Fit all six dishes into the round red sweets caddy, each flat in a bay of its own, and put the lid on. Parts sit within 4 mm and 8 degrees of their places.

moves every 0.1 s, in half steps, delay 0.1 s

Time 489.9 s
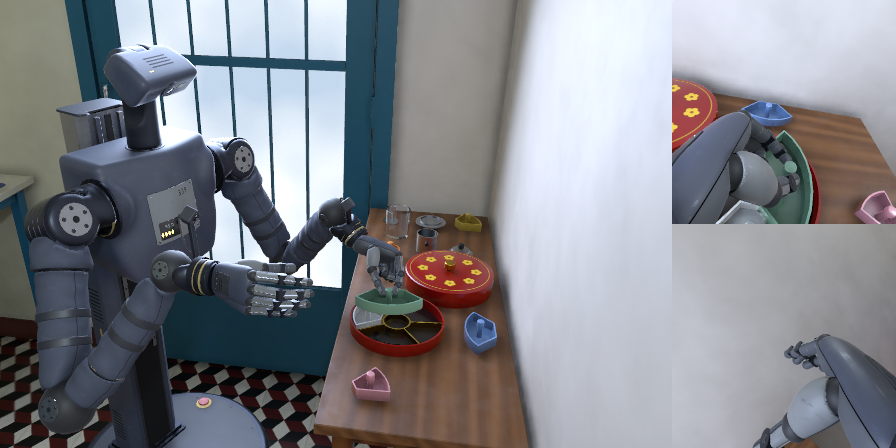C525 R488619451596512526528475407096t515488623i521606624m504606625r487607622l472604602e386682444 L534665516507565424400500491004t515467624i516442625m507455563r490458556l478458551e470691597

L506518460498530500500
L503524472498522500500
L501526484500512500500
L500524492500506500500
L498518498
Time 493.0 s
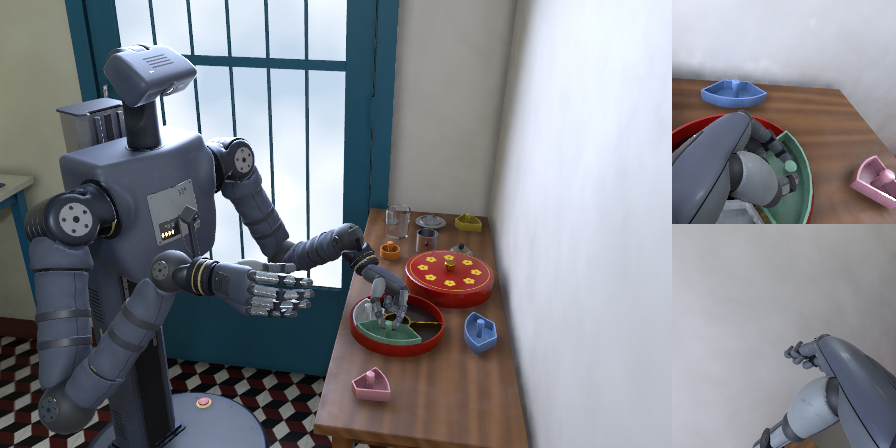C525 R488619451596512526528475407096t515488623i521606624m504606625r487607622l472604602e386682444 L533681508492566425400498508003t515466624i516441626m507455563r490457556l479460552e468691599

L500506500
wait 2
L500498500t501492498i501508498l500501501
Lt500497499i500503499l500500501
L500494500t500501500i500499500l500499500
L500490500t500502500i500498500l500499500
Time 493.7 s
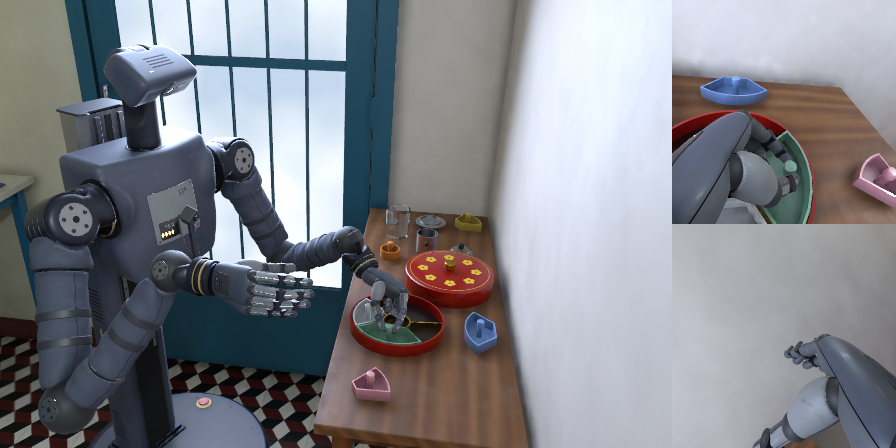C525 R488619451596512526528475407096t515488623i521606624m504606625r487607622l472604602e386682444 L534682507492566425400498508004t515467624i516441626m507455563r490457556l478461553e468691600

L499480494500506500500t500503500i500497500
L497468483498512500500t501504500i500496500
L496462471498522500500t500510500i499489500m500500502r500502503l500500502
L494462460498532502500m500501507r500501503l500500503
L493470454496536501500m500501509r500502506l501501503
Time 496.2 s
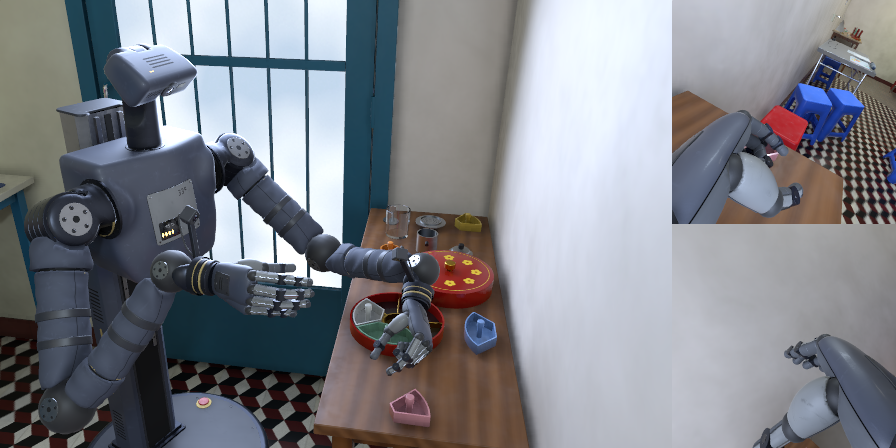C525 R488619452596512526528475407096t515488623i521606624m504606625r487607622l472604602e386682444 L529674467431557455445500584022t515479624i515427626m507457574r490460566l479461560e497669565

L557510450500472498500
L537512468500480498500
L517508485
hold
hold
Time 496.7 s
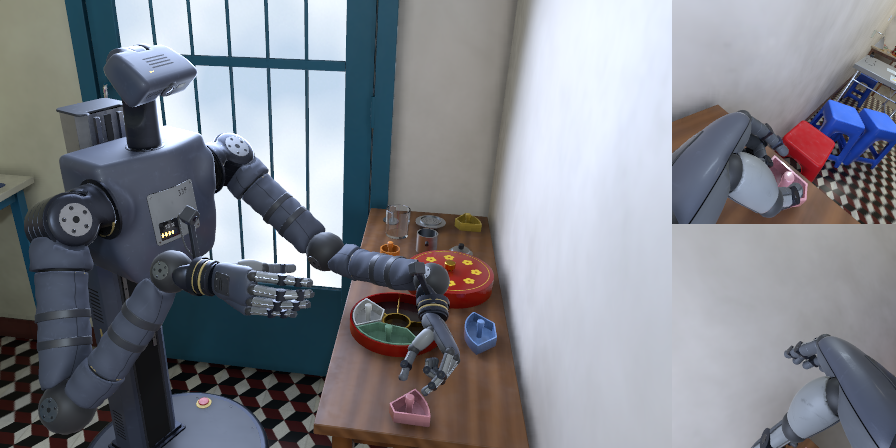C525 R488619451596512526528475407096t515488623i521606624m504606625r487607622l472604602e386682444 L542676456441557443430500572022t515479624i515427626m507457574r490460566l479461560e498663557

hold
L496512497t500496500i499506499
L493526493
L491532492t500496500i500506500
L493528495t500496500i500504500
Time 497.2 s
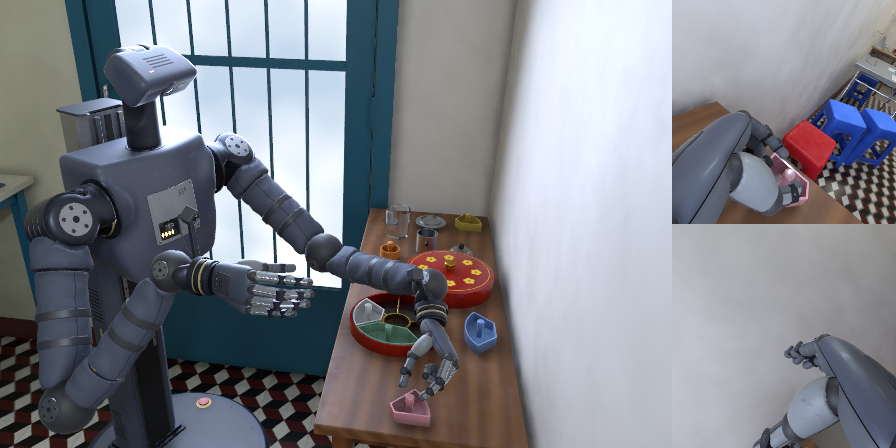C525 R488619452596512526528475407096t515488623i521606624m504606625r487607622l472604602e386682444 L541680454442558443430500571016t515476624i515432625m507457574r490460566l479461560e497664556

L496520497i500504500
L498510498t500497500i500505500
L500504500t500496500i500505500
Lt500496500i501505500
Lt500496500i501505500
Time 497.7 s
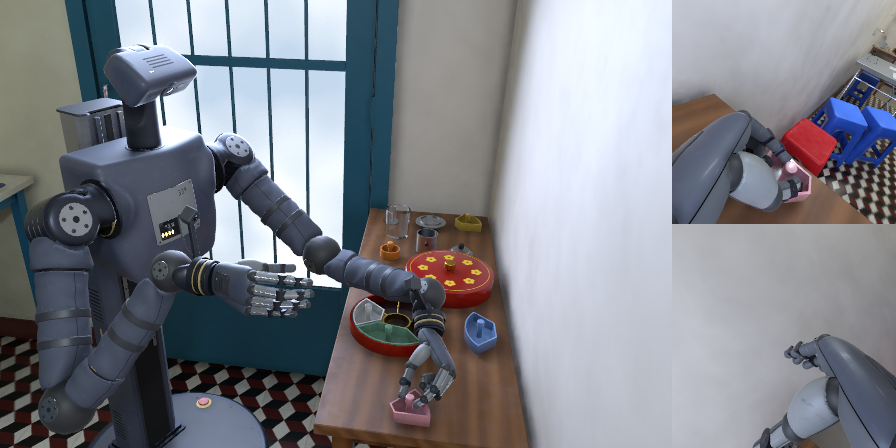C525 R488619451596512526528475407096t515488623i521606624m504606625r487607622l472604602e386682444 L540684454442558443430500571008t515471624i515439625m507457574r490460566l479461560e496665555

Lt500496500i501505500
Lt500500499i500501500
Lt500496499i500505498l500500499
Lt501491497i501509496m500500497r500500497l500500497
Lt501488497i502511496l501500497
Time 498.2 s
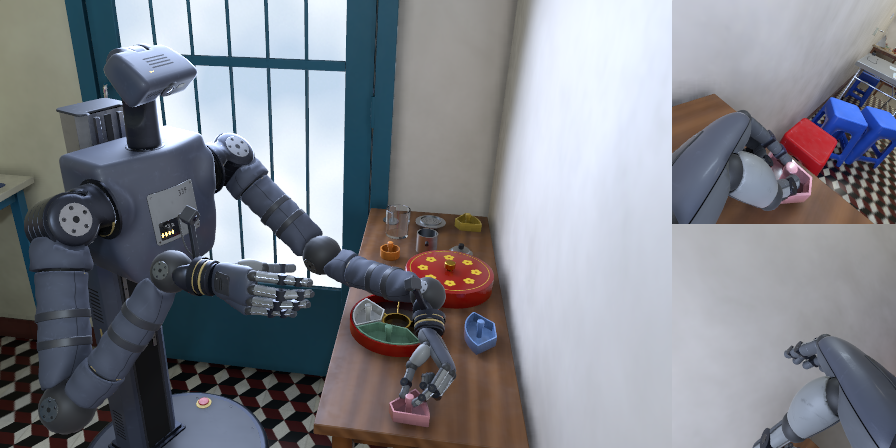C525 R488619451596512526528475407096t515488623i521606624m504606625r487607622l472604602e386682444 L540684454442558443430500571005t515469624i516442625m507457574r490460566l479461559e496665555

Lm500500497r500500497
L500492500m500500497r500500497l501499497
L500482502500498500500m500500497
L498466512500494500500m500500497r500500497l500500498
L497454526500488500500m500500497r500499497l500500498e506518542
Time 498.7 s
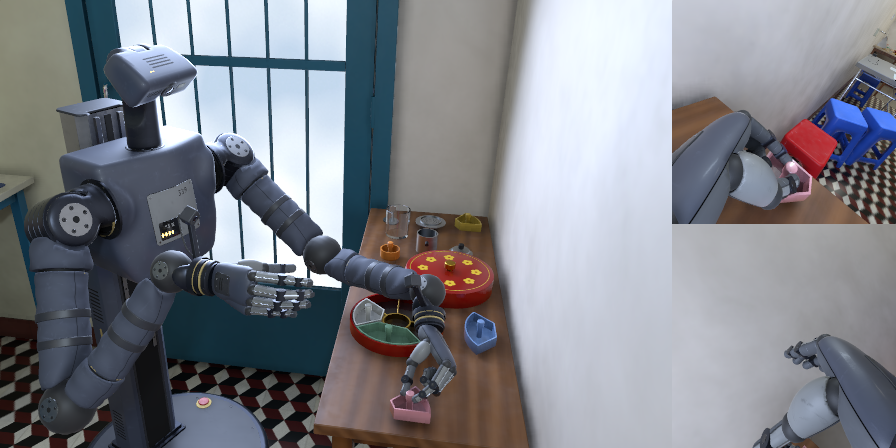C525 R488619451596512526528475407096t515488623i521606624m504606625r487607622l472604602e386682444 L540681454442558442429500571003t515468624i516442625m507456569r490460561l479460555e496665556

L497440548500476500500e507526571
L494432564500466502500m500500497r500499497l500499498
L490436571498464502500
L488446571498464500500m500500497r500499498l500499498
L490462571500462500500
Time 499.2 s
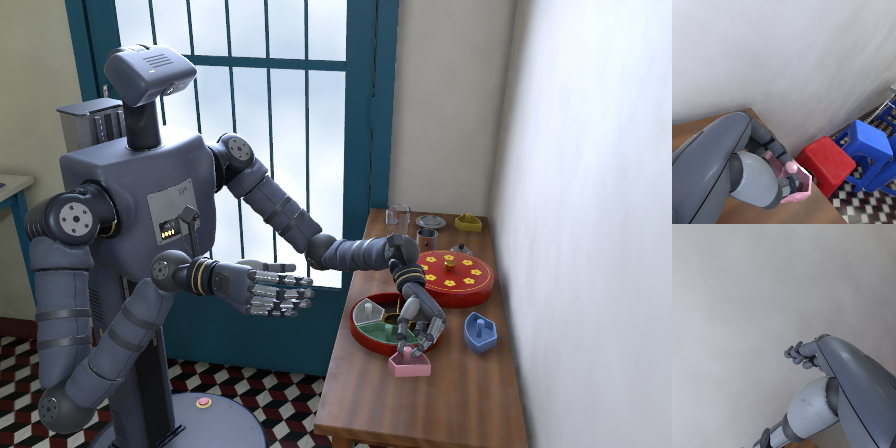C525 R488619452596512526528475407096t515488623i521606624m504606625r487607622l472604602e386682444 L539665469460557429413501549003t515468624i516442625m507456565r490459557l478460552e496672573

L492478572500462502500
L492490572500462502500t502489497m500499499r499498499l500499500
L490498569500462500500
L490500569500462500500
L492502570500464500500
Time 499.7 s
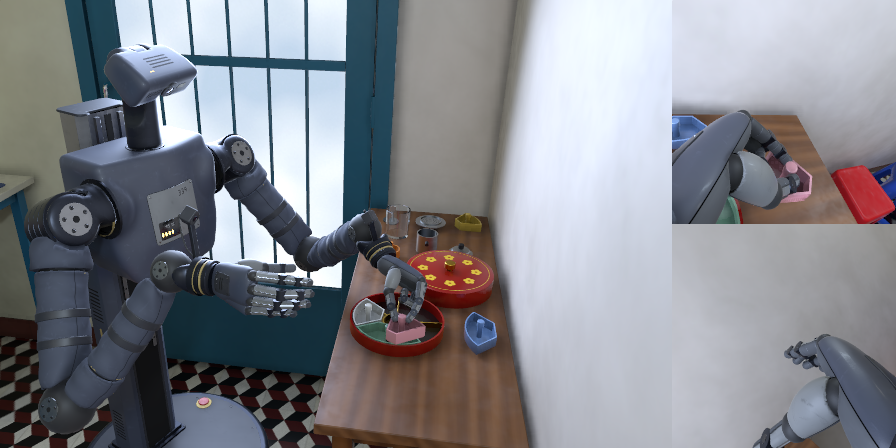C525 R488619452596512526528475407096t515488623i521606624m504606625r487607622l472604602e386682444 L538661488488557419401501515004t515468624i516442625m507455563r490457556l478458551e487681586

L493502568500464500500
L493502568500462500500
L493502568500462500500
L493502568500462500500
L491502567502462502500
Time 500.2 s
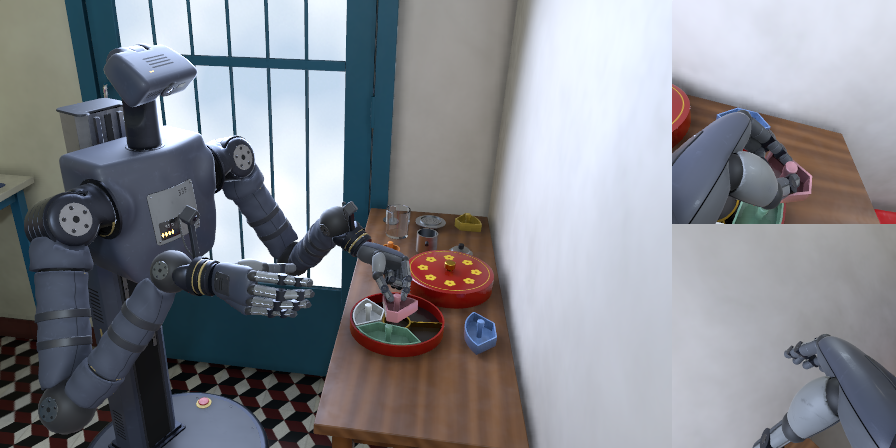C525 R488619451596512526528475407096t515488623i521606624m504606625r487607622l472604602e386682444 L536661506517557419402501481004t515468624i516442625m507455563r490457556l478458551e476688593

L493504568502460502500
L493508568502460500500e464516507
L493516568502462500500e461516511
L493528566500462500500e453516513
L494538564500462500500
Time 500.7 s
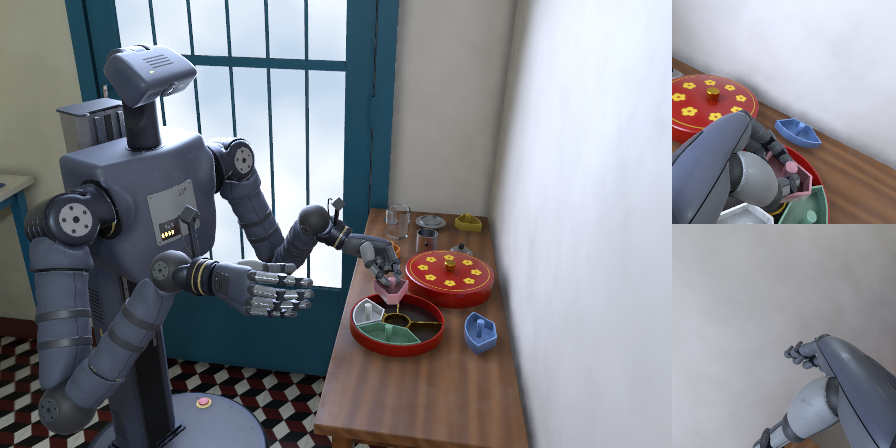C525 R488619451596512526528475407096t515488623i521606624m504606625r487607622l472604602e386682444 L535663525544557430415501447004t515468624i516442625m507455563r490457556l478458551e465693595

L493540558502466500500
L494536550502470500500
L497530536500478500500
L498522522500486500500
L498512510
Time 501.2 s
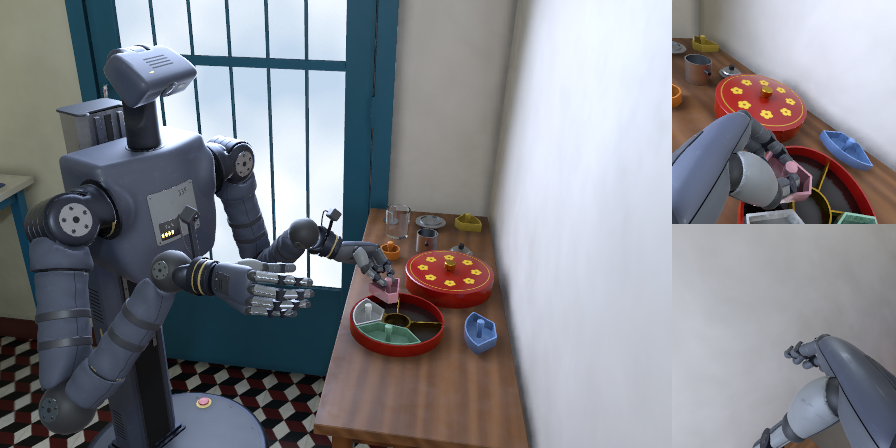C525 R488619451596512526528475407096t515488623i521606624m504606625r487607622l472604602e386682444 L534672539561556444432501427004t515468624i516442625m507455563r490457556l478458551e452696598

L500504502
hold
hold
Ll501501501
hold
hold
Ll501501501
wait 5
L500504500502504502500
L502510500501508504500
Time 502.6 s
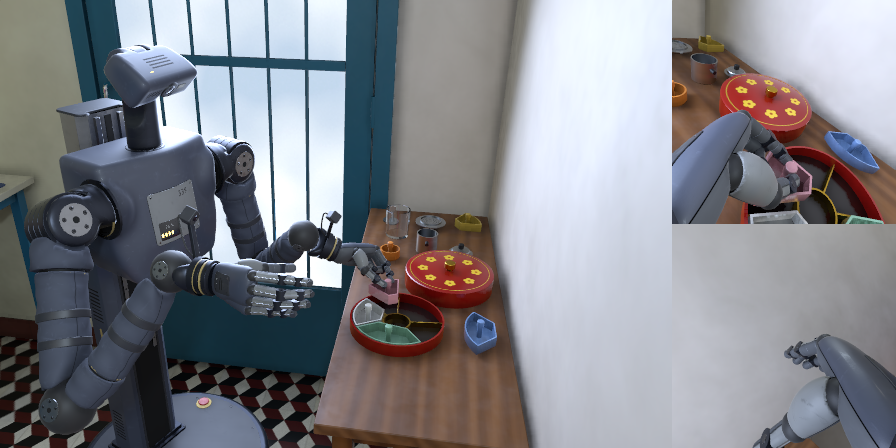C525 R488619451596512526528475407096t515488623i521606624m504606625r487607622l472604602e386682444 L534673540561557445433501426004t515468624i516442625m507455563r490457556l479460552e450696599

L502514502
L500516502e497496518
L500516500e495498515
L500514500
L500514500
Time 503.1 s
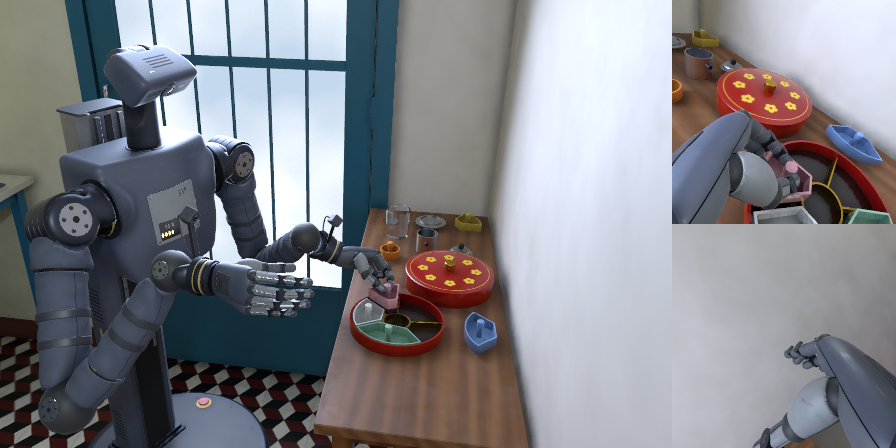C525 R488619452596512526528475407096t515488623i521606624m504606625r487607622l472604602e386682444 L534676540558558443430500428004t515468624i516442625m507455563r490457556l479460552e450696602

L500516500
L500516502
L500516502
L500512500
L498510500
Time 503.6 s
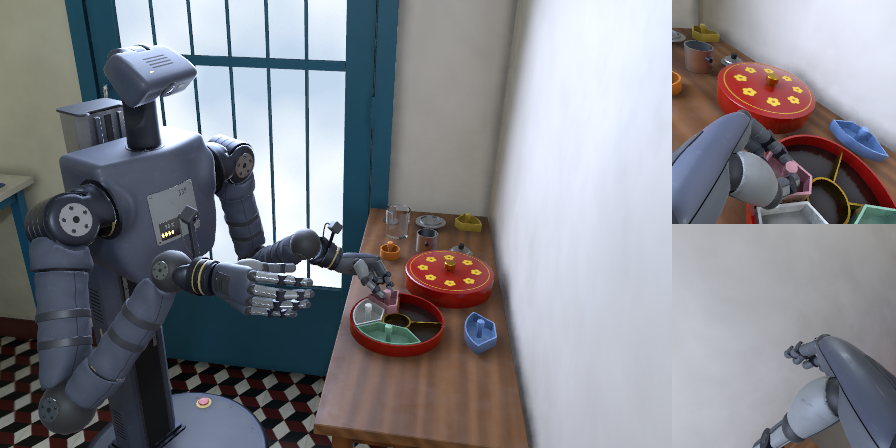C525 R488619451596512526528475407096t515488623i521606624m504606625r487607622l472604602e386682444 L534681540558558443430500428004t515468624i516442625m507455563r490457556l479460552e447696604

L498508500
hold
L500500500
hold
Lt501492498i501508498l500501501
Lt500497499i500503499l500500501
L500498500t500501500i500499500l500499500
L500496500t500502500i500498500l500499500
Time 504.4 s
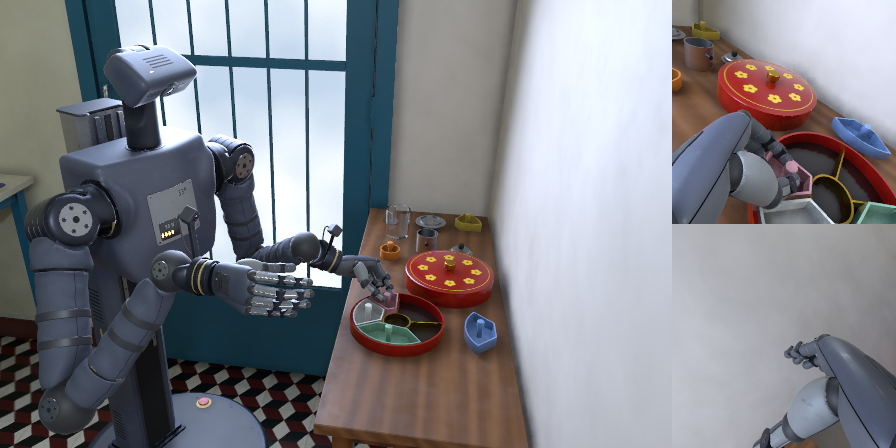C525 R488619451596512526528475407096t515488623i521606624m504606625r487607622l472604602e386682444 L534682540558558443430500428004t516468624i516442625m507455563r490457556l478460553e446696604

L500492500t500503500i500497500
L500480500t500504500i499496500
L502468502t500509500i499489500m500501505r500502503l501501502
L501460516t500507500i499490500m500501504r501504504l501502503e524496503
L503458535i500492500m499501508r500501504l501502503
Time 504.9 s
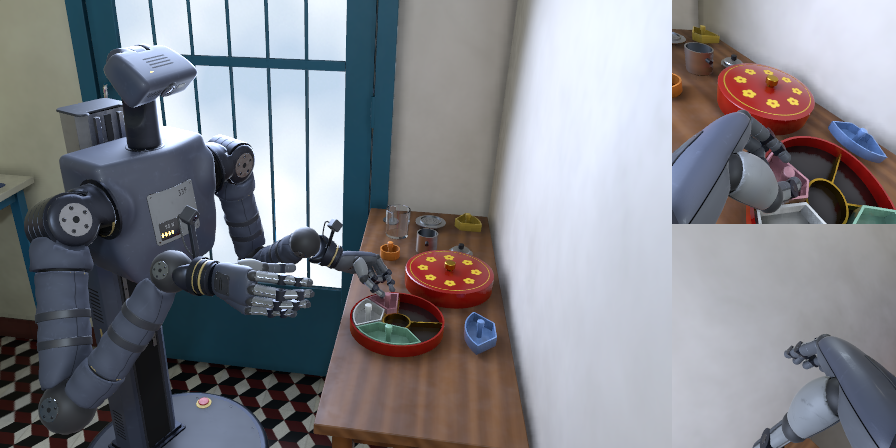C525 R488619451596512526528475407096t515488623i521606624m504606625r487607622l472604602e386682444 L534678540558558443430500428013t515474624i515436626m507456564r490457556l478460553e448696603

L505468566502502502500m499500506r500501503l501501503
L509480591504502503500m500500506
L509490602504500503500m500500502r500500502l501500502e481472588
L509496602502500502500m500500502r500500502e470468590
L509500602502500502500r500500502l500500502e461464584
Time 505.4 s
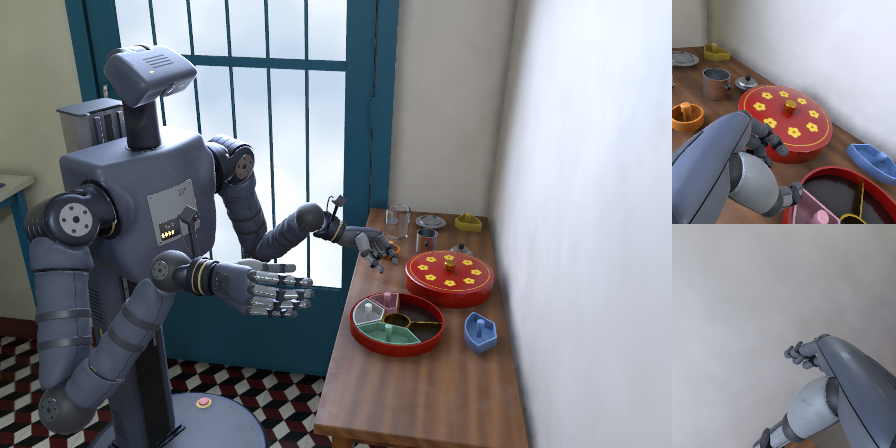C525 R488619452596512526528475407096t515488623i521606624m504606625r487607622l472604602e386682444 L536671559557560444430500429021t515478624i515428626m506457573r490459561l479462557e449692617

L509500602504500503500r500500502
L508500604504500503500r500500502l500499501
L510500604504500503500r500500502
L511502602r500500502e451458554
L509506600502500502500
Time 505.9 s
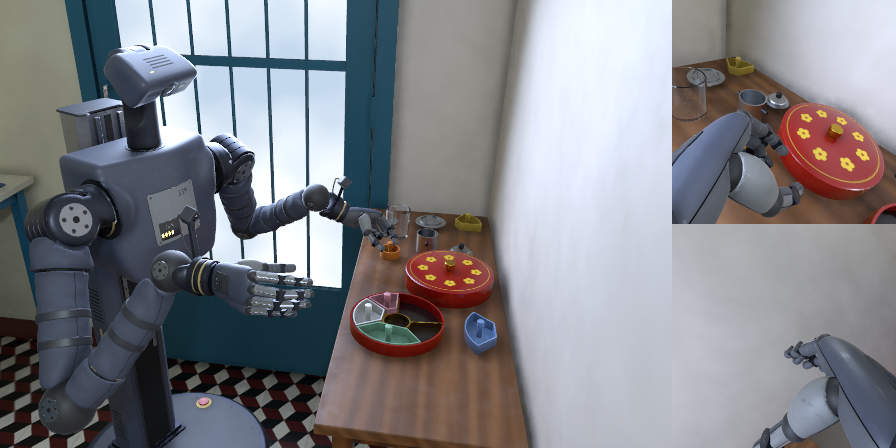C525 R488619452596512526528475407096t515488623i521606624m504606625r487607622l472604602e386682444 L538671587555563445429500430021t515479624i515427626m506457574r490459565l478461559e436681637

L506512593504500503500
L507518579
L505520556
L504518533
L501510515
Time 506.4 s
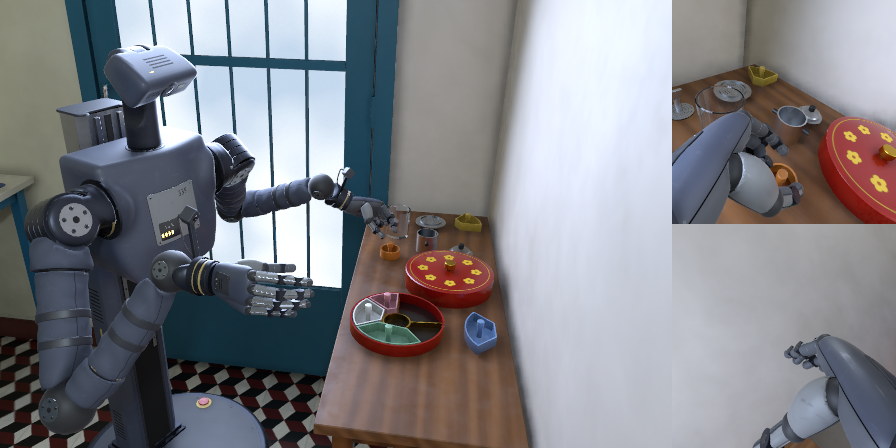C525 R488619452596512526528475407096t515488623i521606624m504606625r487607622l472604602e386682444 L540675609553565445429500430021t515479624i515427626m506457574r490459566l479461559e426673645

hold
hold
L500500500
L500502500t500497500i500504500
L503514496502500502500t500496500i500505500
L506526491t500496500i500505500e503504496
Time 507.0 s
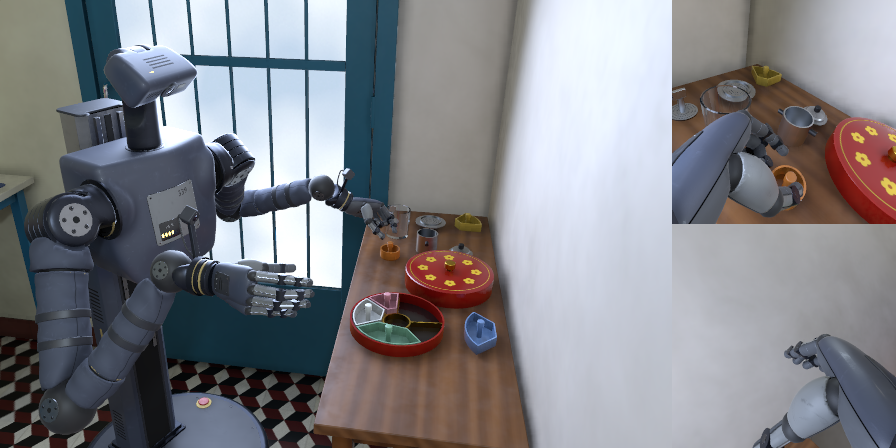C525 R488619452596512526528475407096t515488623i521606624m504606625r487607622l472604602e386682444 L540676611554565446429500430020t515478624i516428626m506457574r490459566l479461559e424673645

L508530491500500500500t500496500i500505500
L507528493t500497500i500505500
L503520496t500497500i500506500
L500510498t500497500i500506500
L500504500t499496500i500506500
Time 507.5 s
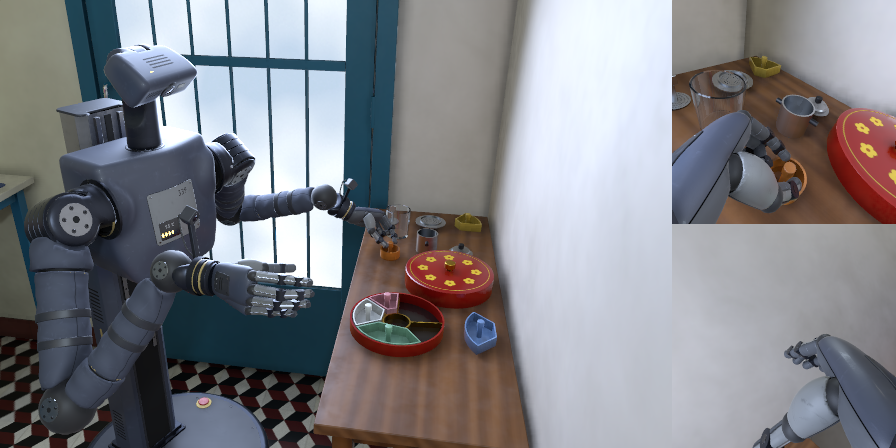C525 R488619452596512526528475407096t515488623i521606624m504606625r487607622l472604602e386682444 L542683609553565446429500430011t515472624i516436626m506457574r490459566l479461559e424675643

Li500506500
Lt500496500i501506500
Lt500499500i500503499
Lt501494498i501506497m500500499r500500499
Lt501490497i502510496m500500497r500500497l501500497
